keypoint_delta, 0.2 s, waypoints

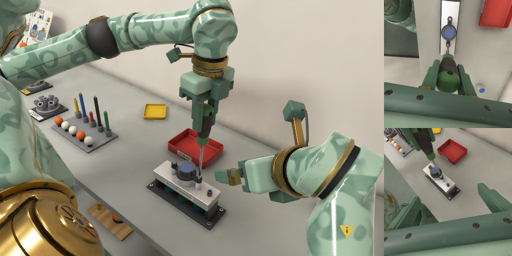R 123 344 371, -24 66 71, 95 0 31, 110. L 43 332 502, 0 100 0, 73 0 68, 32. Base. Camera 614, 3 57 82, 100 -5 0

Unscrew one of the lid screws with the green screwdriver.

R500500500495500498504500501 L501497500481501472518501529 B500500500
